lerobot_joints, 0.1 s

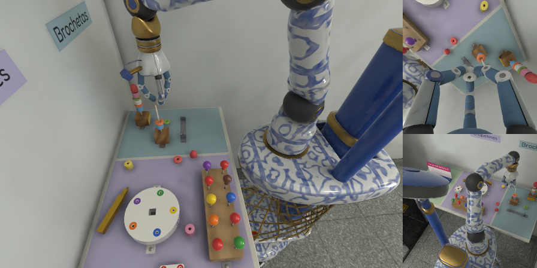R joints -32 21 -50 92 17 75 46, 499 -55 235, 0 1 -100, 39 -92 0, 21, tips 0 -18 146, 15 9 146, -18 10 146. Torso joints 520. Base. Camera 398 449 576, -5 -70 -71, -100 6 0
{"j1.pos": -31.6, "j2.pos": 20.7, "j3.pos": -50.2, "j4.pos": 92.1, "j5.pos": 16.7, "j6.pos": 74.9, "j7.pos": 46.0, "grip.pos": 15, "thumb_x.pos": 0.0, "thumb_y.pos": -17.8, "thumb_z.pos": 145.9, "index_x.pos": 14.9, "index_y.pos": 8.6, "index_z.pos": 145.8, "middle_x.pos": -17.7, "middle_y.pos": 10.4, "middle_z.pos": 145.9, "t1.pos": 519.8, "forward.pos": 0.0, "left.pos": 0.0, "turn_left.pos": 0.0}

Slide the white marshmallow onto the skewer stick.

{"j1.pos": -24.6, "j2.pos": 25.0, "j3.pos": -49.3, "j4.pos": 86.1, "j5.pos": 19.4, "j6.pos": 77.5, "j7.pos": 41.0, "grip.pos": 5, "thumb_x.pos": 0.0, "thumb_y.pos": -14.3, "thumb_z.pos": 144.3, "index_x.pos": 9.9, "index_y.pos": 5.9, "index_z.pos": 143.3, "middle_x.pos": -12.8, "middle_y.pos": 7.4, "middle_z.pos": 143.5, "t1.pos": 519.8, "forward.pos": 0.2, "left.pos": 0.1, "turn_left.pos": 0.0}
